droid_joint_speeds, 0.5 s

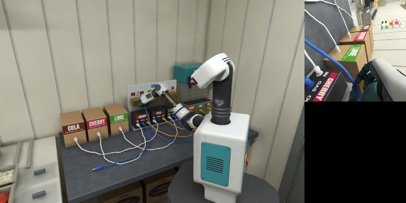R joints 53 41 75 55 -78 -77, 643 -509 204, 54 -36 -76, 56 83 0, 4, tips 19 33 107, 18 59 108, 7 45 62, -10 43 55, -22 42 50. Torso joints 298. Base. Camera -65 659 753, 44 -82 -35, -88 -47 0

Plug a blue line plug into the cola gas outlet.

[0.15, -0.05, -0.20, -0.03, -0.05, -0.10, 1.00, 0.000, 0.000, 0.000, 0.000, 0.000, 0.000, 0.000, 0.000, 0.000, 0.000, 0.000, 0.000, 0.000, 0.000, 0.000, 0.000, 0.000, 0.000, 0.000]
